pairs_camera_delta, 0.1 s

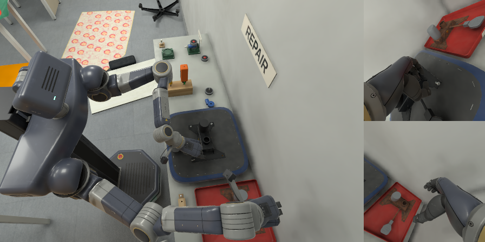R 229 277 618, 2 48 87, 97 -22 10, 88, tips 15 -5 124, 20 98 126, 4 98 125, -13 99 122, -28 99 105. L 66 173 962, 21 41 89, -93 -19 31, 11, tips 17 -28 107, 18 -65 107, 7 -43 74, -10 -41 66, -21 -39 60. Base. Camera 1039, -2 -49 -87

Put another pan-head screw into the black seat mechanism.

R: position x=+0 y=+0 z=+0 grip=+1 thumb thumb_x=+0 thumb_y=+0 thumb_z=+0 middle middle_x=+0 middle_y=+0 middle_z=+1 ring ring_x=+0 ring_y=+0 ring_z=+0 little little_x=+0 little_y=+0 little_z=+1 | L: position x=-1 y=-5 z=-11 rotation rx=+5.9 ry=+5.3 rz=+2.6 grip=+1 thumb thumb_x=+0 thumb_y=+0 thumb_z=+0 index index_x=+0 index_y=+0 index_z=+0 middle middle_x=+0 middle_y=+0 middle_z=+0 ring ring_x=+0 ring_y=+0 ring_z=+0 little little_x=-1 little_y=+0 little_z=+0
